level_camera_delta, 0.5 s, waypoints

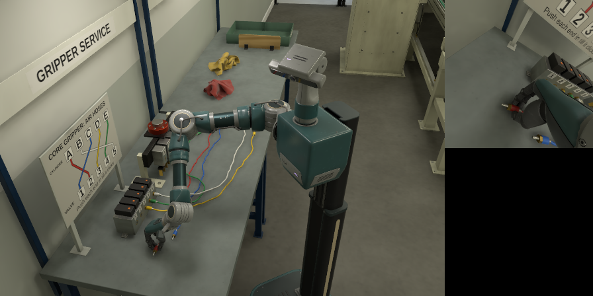R -293 1149 984, -5 100 -7, -91 -2 42, 8, tips 15 34 124, 24 57 126, 6 57 125, -10 41 57, -22 41 53. Base. Camera 1164, -2 58 81, 100 4 0

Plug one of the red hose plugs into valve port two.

R500478500500508500492t502519494i498489496m499492497r500501499l500501498 B500500500
